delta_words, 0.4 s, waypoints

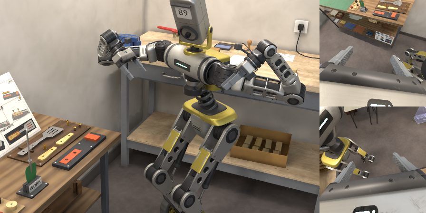R -79 682 1853, 65 68 -35, -43 -5 -90, 110. L 276 621 1582, -71 68 -17, 8 32 94, 110. Base. Camera 960, 1 41 91, 100 -3 0

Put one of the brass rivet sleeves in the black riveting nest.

R right 0 tipaway 0 L right 0 tipaway 0 B515502635
